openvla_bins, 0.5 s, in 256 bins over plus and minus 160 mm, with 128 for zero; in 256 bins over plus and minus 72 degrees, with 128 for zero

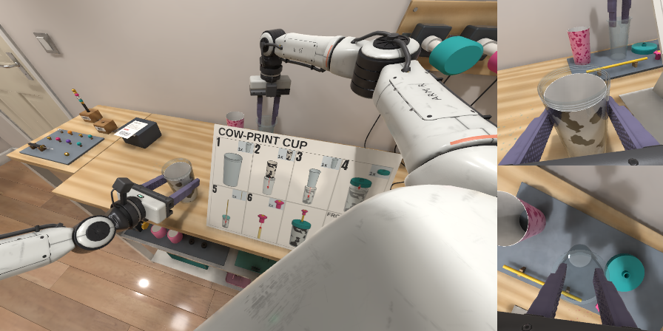R 69 -166 685, 0 69 72, 100 -4 4, 43. L -204 42 561, 37 -35 86, 92 29 -28, 78. Base. Head -35 46. Camera 1350, 0 -70 -72

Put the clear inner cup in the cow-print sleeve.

85 107 80 128 123 124 93 128 128 128 128 128 128 109 128 128 128 128 128
